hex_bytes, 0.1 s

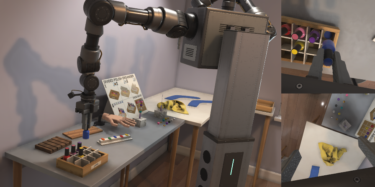R 320 121 1942, 0 100 0, -99 0 -10, 110. L -198 474 1277, 0 100 1, 49 0 87, 17. Base. Camera 628, 2 23 97, 99 -10 0

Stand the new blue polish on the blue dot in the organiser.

80080080080080080000080680482F800800800FFF800800800
